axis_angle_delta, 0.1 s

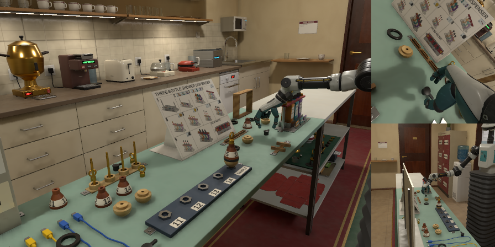R 503 -481 48, 0 -1 -100, 99 11 0, 50, tips 15 14 124, 24 79 126, 6 80 125, -10 40 66, -21 39 59. Base. Camera 348 835 459, 39 -87 -29, -92 -40 -3

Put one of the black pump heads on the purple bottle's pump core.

position: 0.1 -0.1 0.0; gripper: 5.0; thumb: 0.0 -0.1 0.0; index: 0.0 0.0 0.0; middle: 0.0 0.0 0.0; ring: 0.0 0.0 0.0; little: 0.0 0.0 0.0
base: 0.0 0.0 0.0
